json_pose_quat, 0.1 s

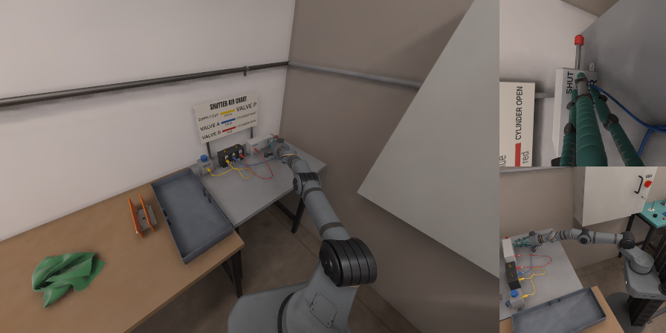R 959 -158 53, 95 3 -30, -14 -85 -51, 28. Head -10 40. Camera 24 154 657, 76 -13 -64, -17 -99 0
{"arm": {"position": [0.959, -0.158, 0.053], "rotation": [0.172, -0.779, 0.212, -0.565], "gripper": 0.028}, "head": [-0.171, 0.691]}

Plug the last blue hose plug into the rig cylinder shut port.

{"arm": {"position": [0.948, -0.155, 0.063]}, "head": [-0.174, 0.692]}
